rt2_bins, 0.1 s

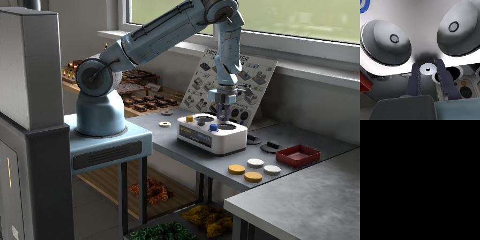R 509 -95 95, 1 0 -100, -3 100 0, 26. Base. Camera -598 -1191 556, 61 74 -29, 78 -63 2

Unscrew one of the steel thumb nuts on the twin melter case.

0 128 128 128 128 128 128 111 128 128 128
